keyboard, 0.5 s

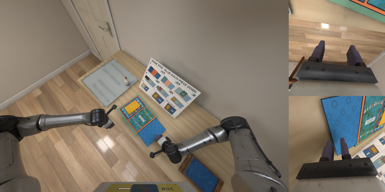R 101 752 1, -33 85 41, -54 -52 66, 22. L -250 694 109, 0 100 0, 70 0 -71, 64. Base. Head 0 66. Camera 803, 0 91 41, 100 0 0

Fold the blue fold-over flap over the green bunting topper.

R> a1 f16 w2
